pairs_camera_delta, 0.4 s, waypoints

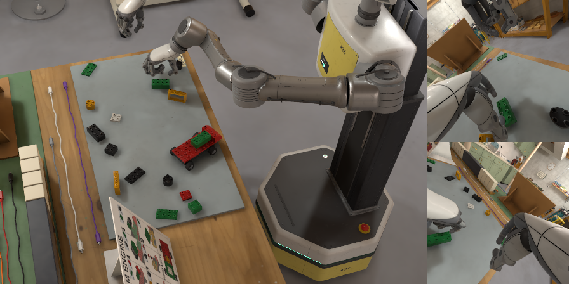R -285 -387 2096, -4 65 76, -73 50 -46, 3, tips 17 37 122, 18 66 124, 7 47 80, -11 43 71. L -187 -241 2108, -3 65 76, 100 -4 7, 30, tips 14 -19 122, 16 -83 124, 6 -47 80, -11 -44 72. Base. Camera 1518, 4 -65 -76

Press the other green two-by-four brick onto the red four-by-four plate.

R: position x=-3 y=-5 z=+2 rotation rx=+0.5 ry=+0.4 rz=+0.3 grip=+1 thumb thumb_x=+0 thumb_y=+0 thumb_z=+0 index index_x=+0 index_y=+0 index_z=+0 middle middle_x=-1 middle_y=+0 middle_z=+0 ring ring_x=+0 ring_y=+0 ring_z=+0 | L: position x=-2 y=+4 z=+5 rotation rx=+0.2 ry=-0.4 rz=+0.4 grip=-1 thumb thumb_x=+0 thumb_y=+0 thumb_z=+0 index index_x=+0 index_y=+0 index_z=+0 ring ring_x=+0 ring_y=+0 ring_z=-1 | base forward=+0 left=+0 turn_left=+0.0
